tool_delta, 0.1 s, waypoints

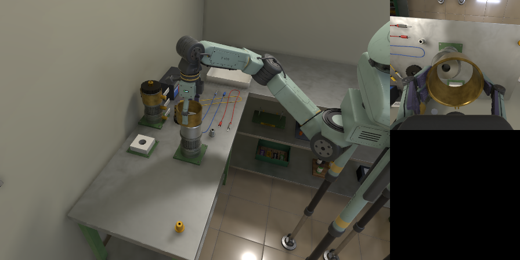R -6 587 758, 0 100 0, -27 0 -96, 93. Base. Camera 822, 2 66 75, 100 -3 0

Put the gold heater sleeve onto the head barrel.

R502486503501500509490 B500500500
